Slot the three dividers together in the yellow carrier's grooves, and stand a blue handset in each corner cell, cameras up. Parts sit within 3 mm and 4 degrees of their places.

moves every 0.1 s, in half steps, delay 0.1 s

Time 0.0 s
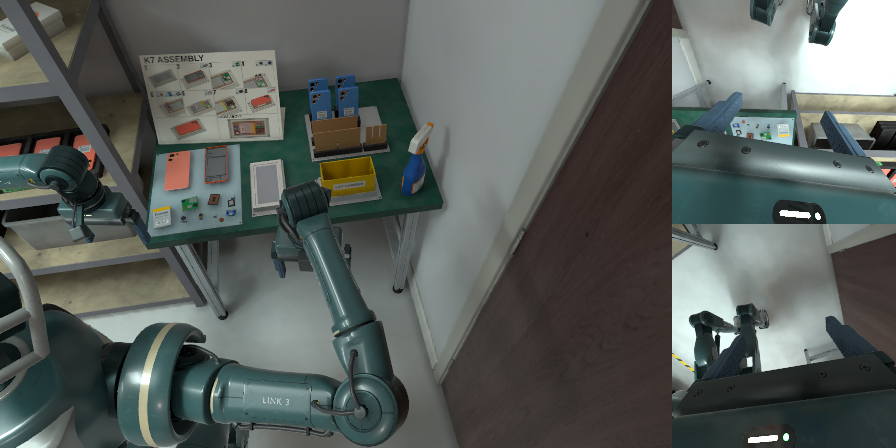C555 R484691351501600500600499496110e507656283 L381694374499600500400499505110e306649372

hold
B502499496
B508495486
B517490472
B525484457
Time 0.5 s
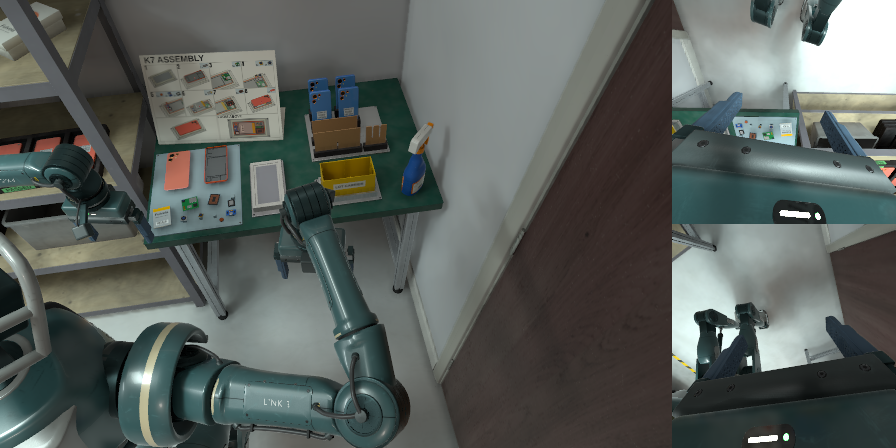C555 R487691350501600500600499494110e508656282 L384694375499600500400499507110e308649375

B532480445
B537476435
B541473428
B543471424
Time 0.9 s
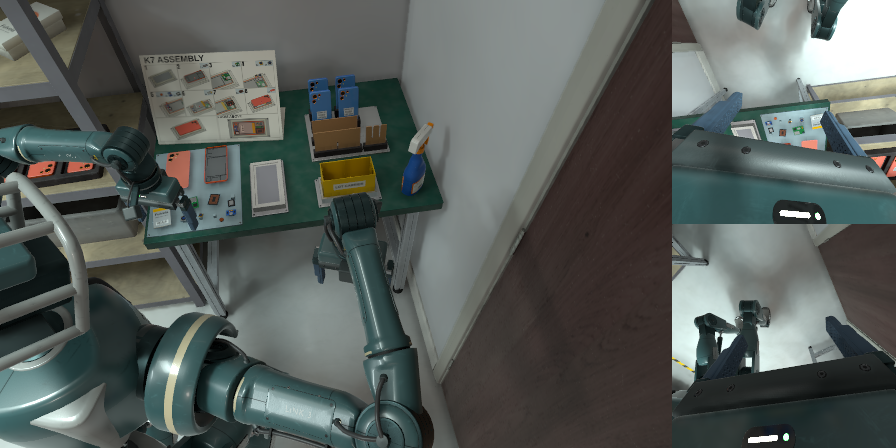C555 R505691344501600500597499477110e514656274 L408694386499600500403499524110e330649396

B543471424
B542471424
B540473429
B535477437
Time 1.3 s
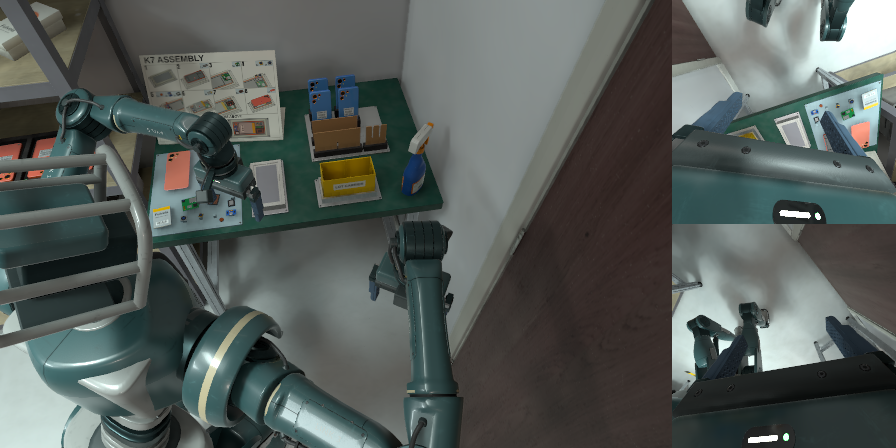C555 R529691331500600500590500456110e521656260 L444694393499600500411499545110e370649420

B530481447
B523485459
B516490473
B508496487
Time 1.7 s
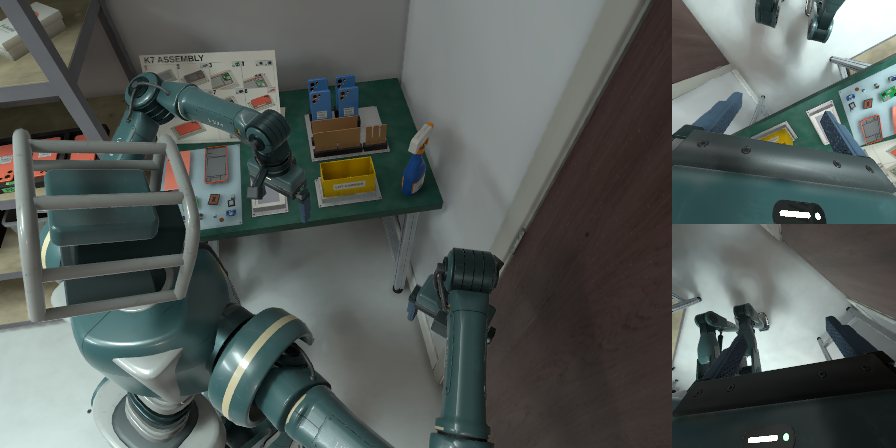C555 R542691319500600500583500444110e525656250 L467694394499600500418499557110e401649431

B507501491
B515505483
B530509467
B544512453
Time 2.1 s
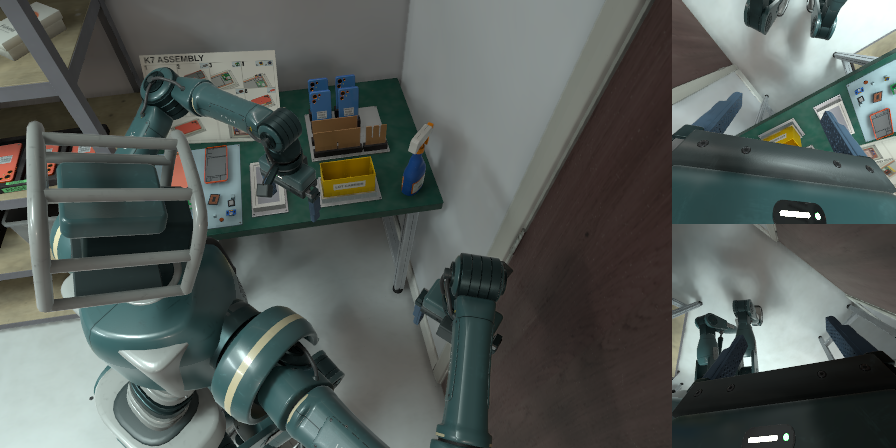C555 R544691318500600500580499440110e524656249 L472694395499600500421499561110e408649435

B555514442
B559515437
B562515434
B559515437
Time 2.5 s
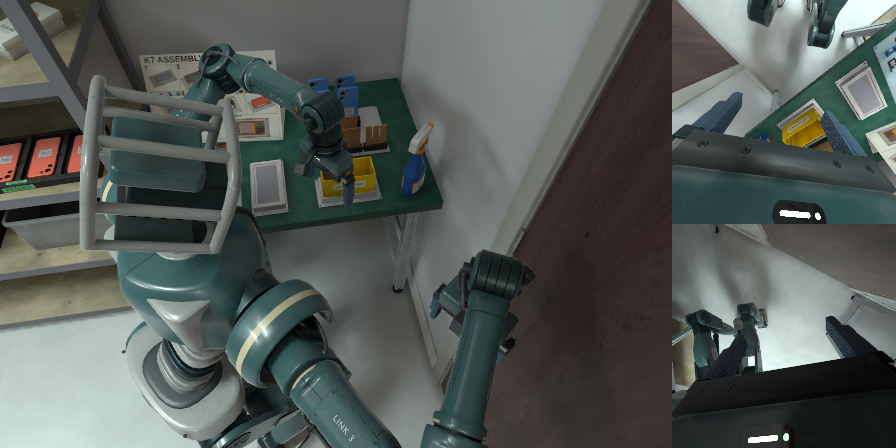C555 R550691319500600500569499427110e520656253 L493694407499600500432499573110e434649455

B553513443
B543511453
B530508467
B516505482
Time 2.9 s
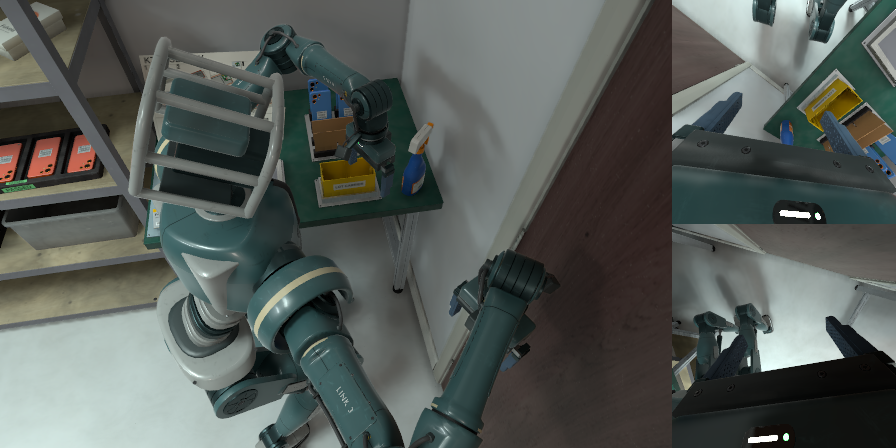C555 R557691318500600499557500418110e516656258 L513694414499600500444499583110e465649472

hold
hold
hold
hold
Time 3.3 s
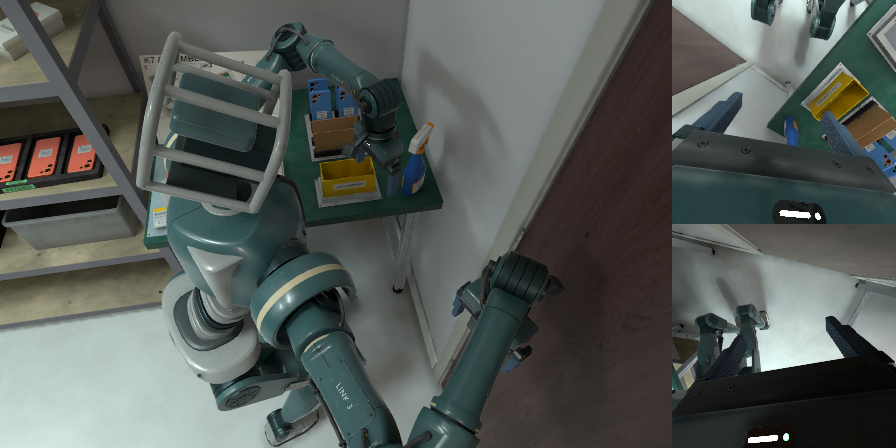C555 R557691317500600499555499416110e515656259 L515694414499600501446499584110e471649475

hold
L500502508500492500460
L501502516500484500460
L502504529500474500460
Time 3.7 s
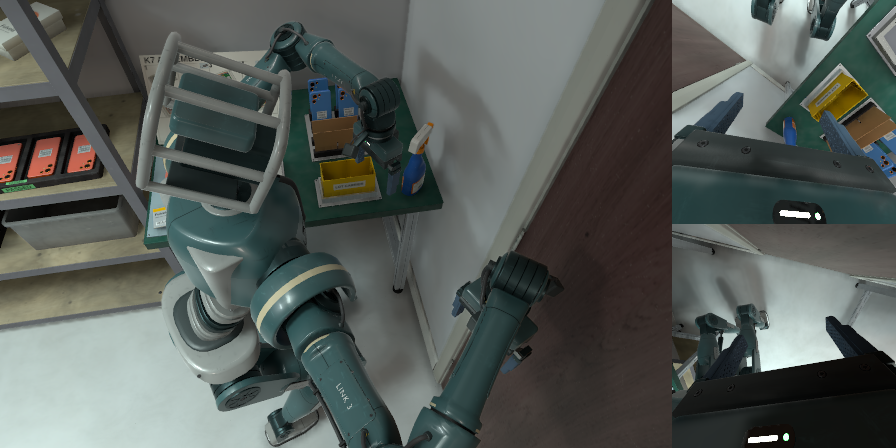C555 R557691317500600499555499417110e515656259 L515694416499600500443499582103e470649475

L504506534500466500460
L503508541500462500460
L504508543500462500460
L504508543500460500461
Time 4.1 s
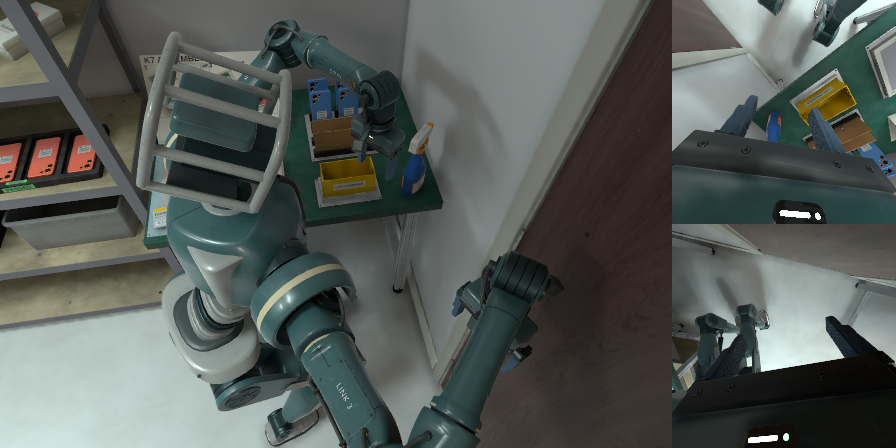C555 R557691317500600499555499417110e515656259 L516695423499600500425499566067e467649478

L504506543500460500500
L503506541500460500500
L501506541500460500500
L501508541500460500500e477498515
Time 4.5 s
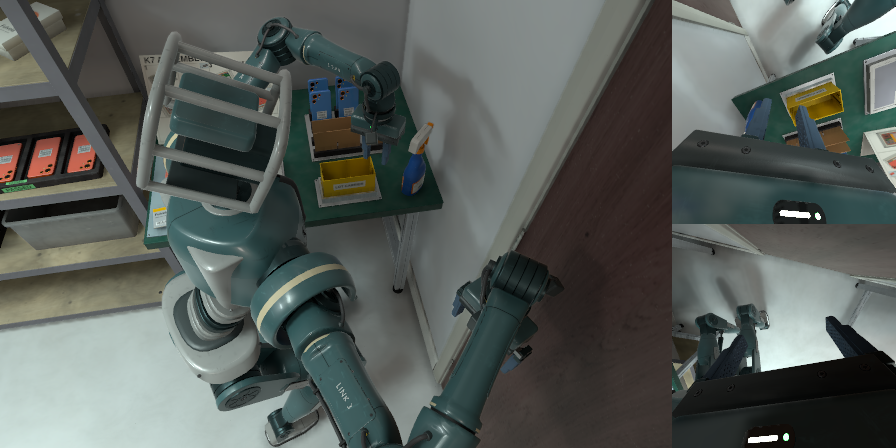C555 R557691317500600499555499417110e515656259 L517697432499600500409499541032e462650482

L504508543500460500500e477496513
L504508543500462500500
L503508541500462500500
L503508541500460500500
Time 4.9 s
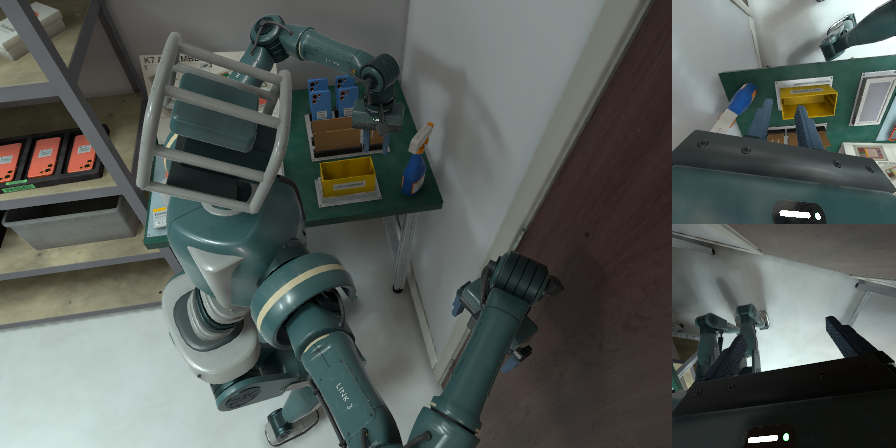C555 R557691317500600499555499417110e515656259 L518699441499600500401499514032e458650485

L503508541500460500500
L504510543500460500500
L504512543500462500500
L503512541500462500500
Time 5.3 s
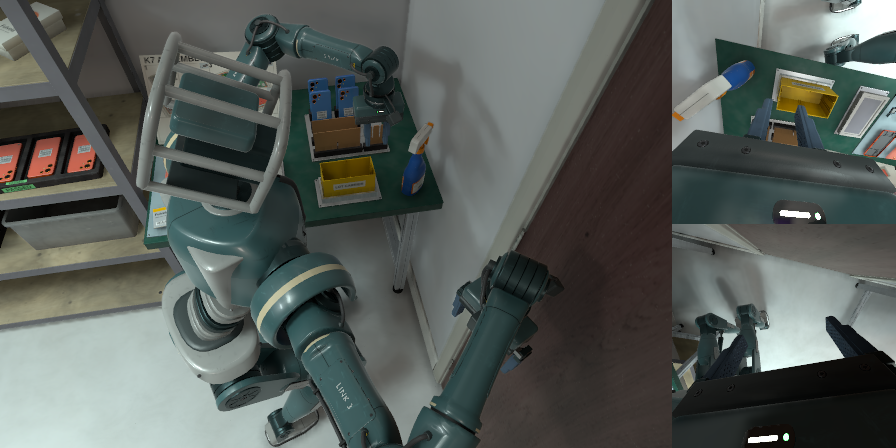C555 R557691317500600499555499417110e515656259 L518701449499600500401499485032e454652488

L501512541500460500500
L502512543500460500500
L504512543500460500500
L504514543500460500500e487500506
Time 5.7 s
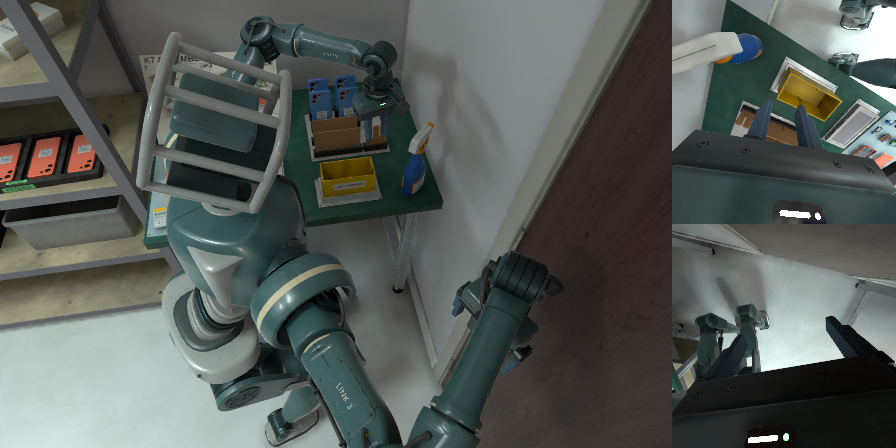C555 R557691317500600499555499417110e515656259 L519703458500600499409499458032e451653490

L503516541500460500500
L503514541500462500500
L503516541500462500500
L504516543500460500500
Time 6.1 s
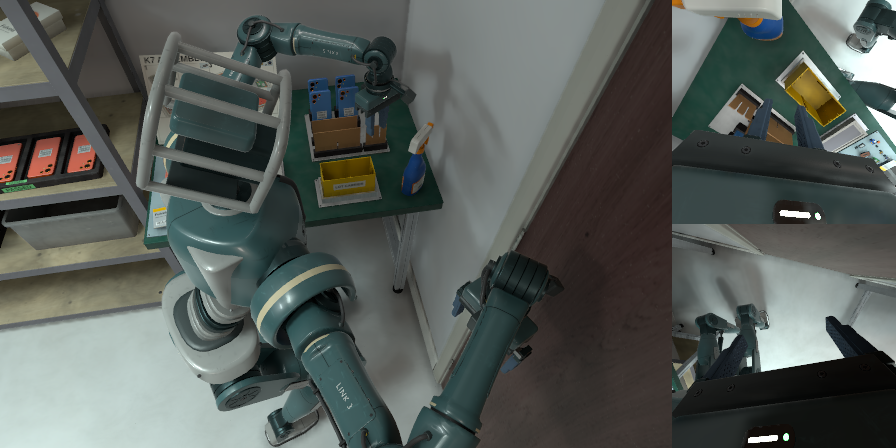C555 R557691317500600499555499417110e515656259 L520706467500600499425499434032e448654491

L504518543500460500500
L503518541500462500500
L503518541500462500500
L502518543500460500500
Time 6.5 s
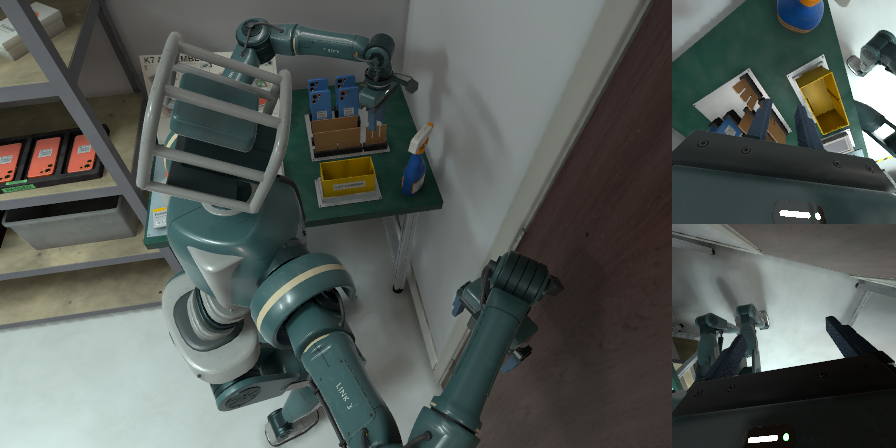C555 R557691317500600499555499417110e515656259 L520710475500600499447499415032e447656493

L502520543502460499500
L503522541502460499500
L505522540500462500500
L504522543500462500500
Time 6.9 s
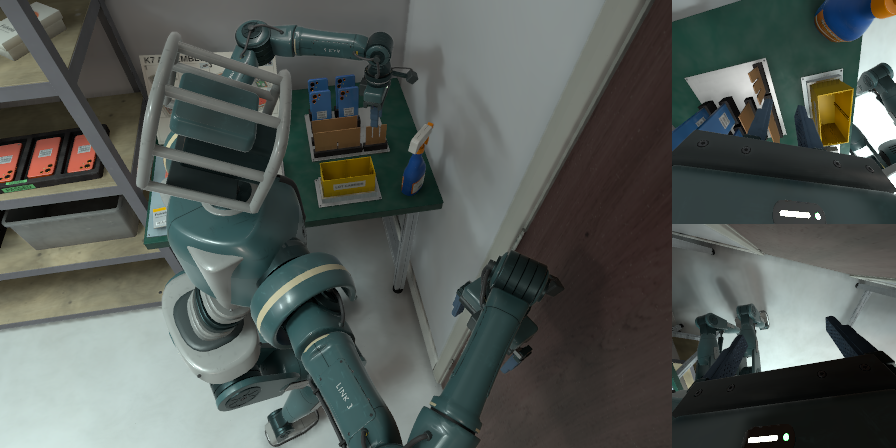C555 R557691317500600499555499417110e515656259 L521714484500600500474500403032e446658494

L502524543500460500500e501506502
L503524541500460500500e502502499
L503522539500462500500
L502516530500470500500
